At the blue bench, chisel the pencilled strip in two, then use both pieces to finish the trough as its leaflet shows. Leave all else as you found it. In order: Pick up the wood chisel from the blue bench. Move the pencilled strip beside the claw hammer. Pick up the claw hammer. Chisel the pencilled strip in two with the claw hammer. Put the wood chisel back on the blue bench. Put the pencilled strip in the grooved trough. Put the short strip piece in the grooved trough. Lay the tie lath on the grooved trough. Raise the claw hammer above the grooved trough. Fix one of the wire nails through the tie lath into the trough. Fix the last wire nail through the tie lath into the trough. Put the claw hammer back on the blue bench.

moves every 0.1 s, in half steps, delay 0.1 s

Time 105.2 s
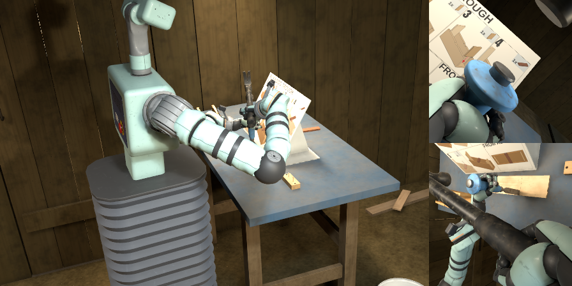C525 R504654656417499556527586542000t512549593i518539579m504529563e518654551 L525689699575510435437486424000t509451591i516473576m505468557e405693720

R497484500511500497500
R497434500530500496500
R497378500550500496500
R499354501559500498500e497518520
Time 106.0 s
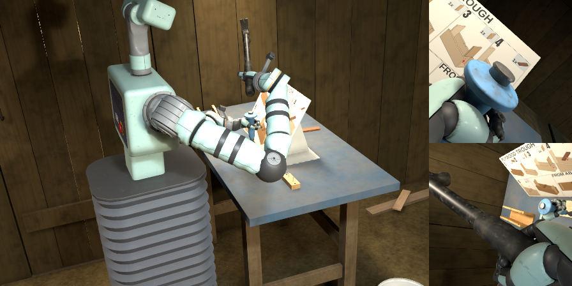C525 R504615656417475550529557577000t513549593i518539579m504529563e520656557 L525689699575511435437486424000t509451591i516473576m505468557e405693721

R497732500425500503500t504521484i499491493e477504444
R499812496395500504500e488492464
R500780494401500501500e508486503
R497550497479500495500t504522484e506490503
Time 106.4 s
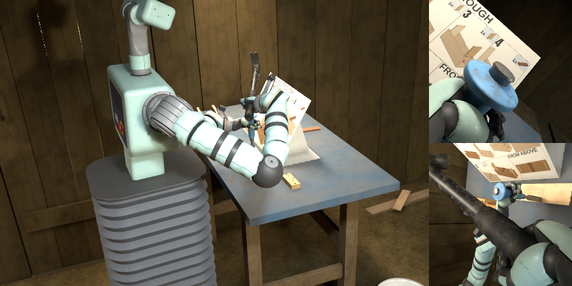C525 R504653656418494557526585547000t512549593i518539579m504530563e517657551 L525689699575511435437486424000t509451591i516473576m505468557e405693721

R496316501562502492500i499492493m501501493e497498494
R494232500592500491500t504522484i499492492e503504514
R494246497595500492500e508514545
R500312497575500497500i499491492m501501493e509518555
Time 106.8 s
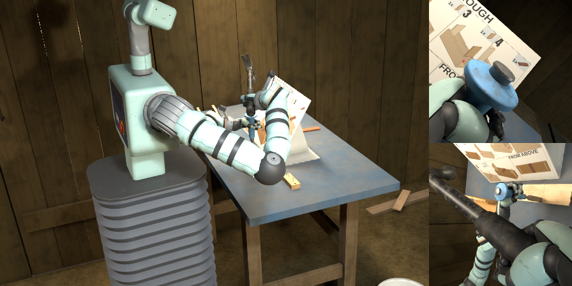C525 R504634656417486555528574562000t513549593i518540578m504530563e519655552 L525689699575511435437486424000t510451591i516473576m505468557e405693721

R501398499544500499500e504516541
R501576501480502503500e485514481
R499740501421502504500i499492492e477498439
R499812496394500505500i499493492e489490463
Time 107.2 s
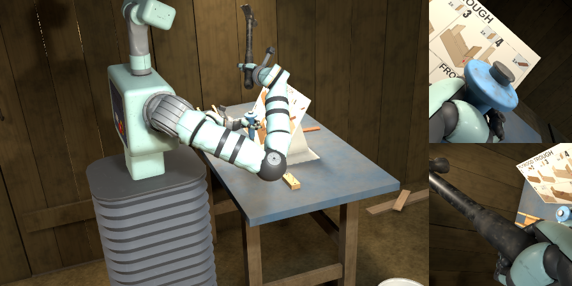C525 R504618656417476551529558576000t512549593i518539577m503530563e519657556 L525689699575510435436486424000t510451591i516473576m505468557e405693721

R497778494401498501500m501501493e508488506
R497548497482500495500i499492492e504492504
R497314500564502491500e496496490 Lt509479484m499497495
R494228500593500490500e503506514 Lm498498494
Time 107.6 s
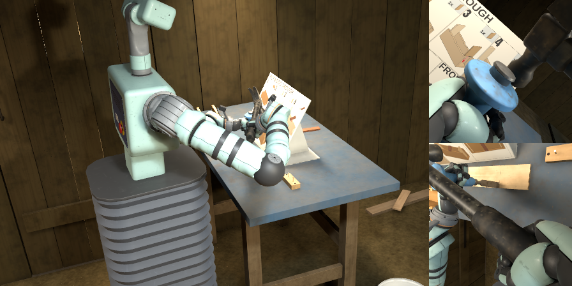C525 R504664656418500557525590535000t513550593i518540576m504531563e517656551 L525689699575510435436486424000t510451591i516473576m505468557e405693721

R494244497596500490500e508516548 Lm498498492
R499310496575500497500i499492493e508520557 Lt509480485m498499491
R499396499544500499500m501501493e504516541 Lm499499491
R501572501483500503500i499493493e486512480 Lt509480485m500499491
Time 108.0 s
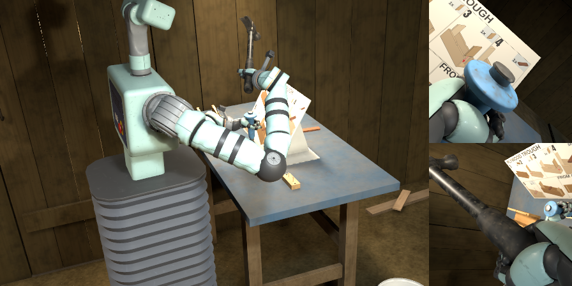C525 R503613656417474549529555578000t513551593i518540575m504531563e520656557 L524689699575510435437486424000t509450591i517473576m504468557e405693720

R500736500422502503500e478500440
R499810496394502505500e489488460
R497776494404500501500e508486506
R497548497483498494500e504490501
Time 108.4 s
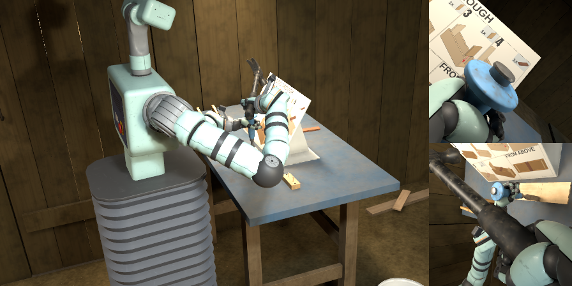C525 R504654656418494557525585546000t514551592i518540574m504531563e517657550 L525689699575511435437486424000t509451592i517473576m504468557e405693721

R497310503567500488500e496500493
R493224501598500486500i499492493e500508514
R494244497596502490500m501501493e505520545
R499308496575500497500e509520555
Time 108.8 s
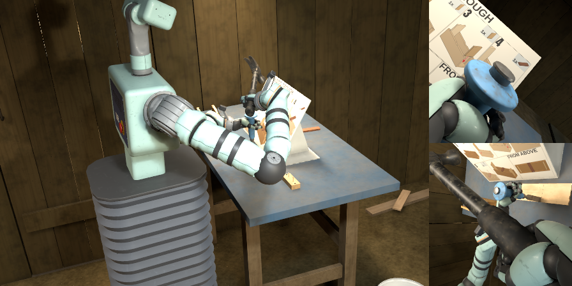C525 R504635656418486555528574561000t514551592i518541574m504531563e519655552 L525689699575510435437486424000t509451592i516473576m504468557e405693721

R501396499545500501500e504514538
R501572501483500503500e486510480
R497738500422500503500e477500442
R496810496394500503500e489492463
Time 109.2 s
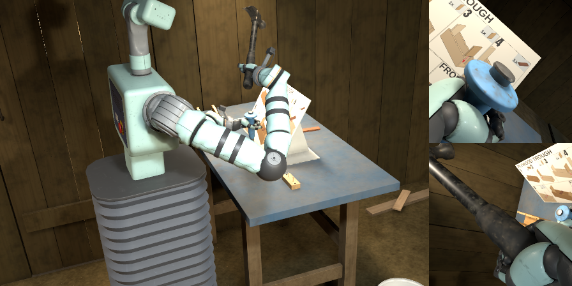C525 R504618656417475551529559576000t514551592i518539573m504531563e519657555 L525689699575510435437486424000t509451592i516473576m504468557e405693720

R497774494402500500500i499494494e508488509
R497546497483500494500e506490503
R499326501561502491500e496496490
R494328497562500490500i499492493e496498493
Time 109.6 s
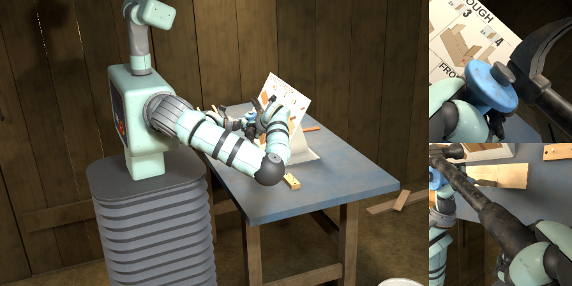C525 R504665656418501557524591533000t515552592i518541573m505531563e518656551 L525689699575510435437486424000t509451592i516473576m504468557e405693721

R496434493530500493500e494508500
Re494512503
R500494503
R500492503507498499500 L499500501
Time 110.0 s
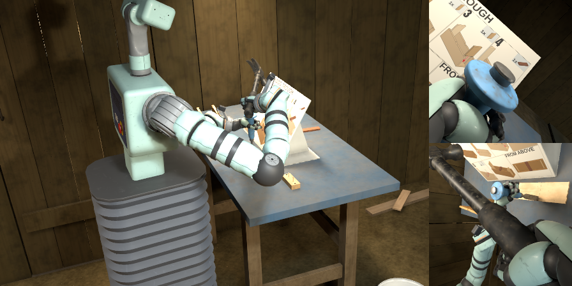C525 R504644655418490556527580554000t514552592i518540571m505531563e518656550 L524689699575510435437486424000t509451592i516473576m504468557e405693721

R497490500510494507500 L499494501
R493488498512486519500 L496490501497502500500
R494488497514482523500 L496494501
R496488499514484523500 L497502500497502497500
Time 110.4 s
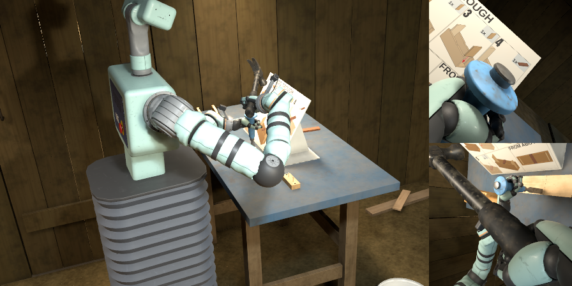C525 R504642655416481551517580557000t514552591i518540571m505531563e517658552 L525689699575510435436485424000t509451592i516473576m504468557e405693721

R494488497514484523500 L497506497
R493488496514482526500 L497508497
R494488497514482526500
R497488500512484521500
